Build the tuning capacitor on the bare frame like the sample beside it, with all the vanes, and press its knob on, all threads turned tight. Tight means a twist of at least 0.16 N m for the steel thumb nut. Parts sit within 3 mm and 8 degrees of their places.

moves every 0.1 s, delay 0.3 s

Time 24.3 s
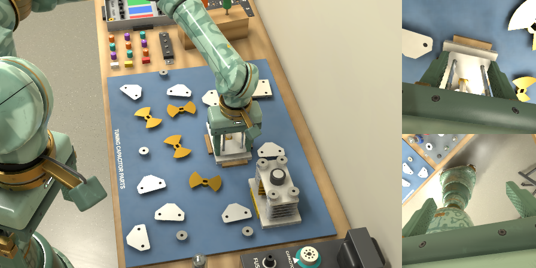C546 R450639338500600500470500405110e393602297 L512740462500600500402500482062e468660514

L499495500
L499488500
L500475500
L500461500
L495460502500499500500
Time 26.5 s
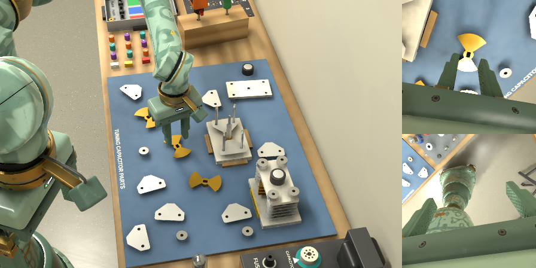C546 R450639339500600500470500405110e393602297 L480737469501600500411500454031e455655531

L500512500e503502497
L500507500
L499503500
L499501500500500500469
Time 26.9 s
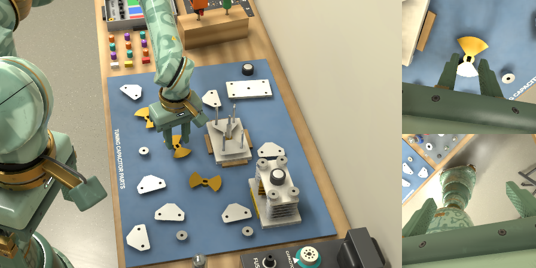C546 R450639339500600500470500405110e393602297 L481741469500600500411500454031e456657530

hold
L500499500
hold
L500498500
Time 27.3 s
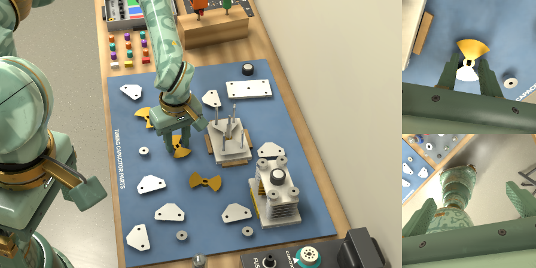C546 R450639339500600500470500405110e393602297 L480744469500600500411500454031e456657529

L500491500
L501482500500499499500
L509467500500497500500
L520455500500494500500
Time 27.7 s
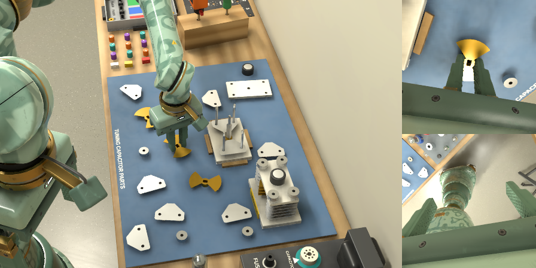C546 R450639339500600500470500405110e393602297 L481743469500600500411500454016e456657529

L537453500500488500500
L552460500500483500500
L558474500500482500500
L556487500500482500500
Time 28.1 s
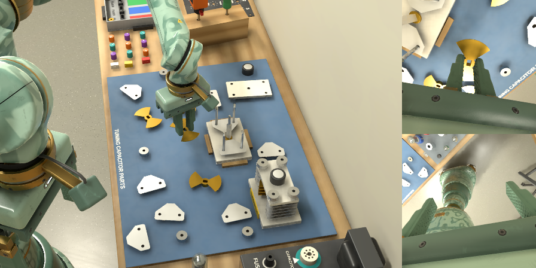C546 R450639339500600500470500405110e393602297 L487727469501600500415501447016e456652531

L542495500500486500500
L527498500500491499500
L513500500
hold
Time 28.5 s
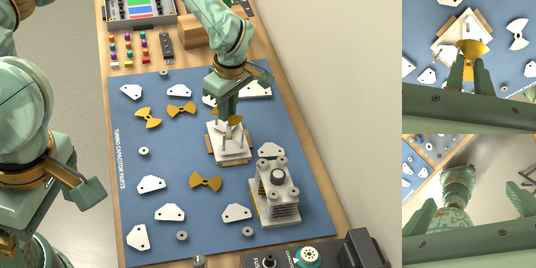C546 R450639338500600500470500405110e393602297 L511717469500600499432499427016e464648524

hold
hold
hold
hold
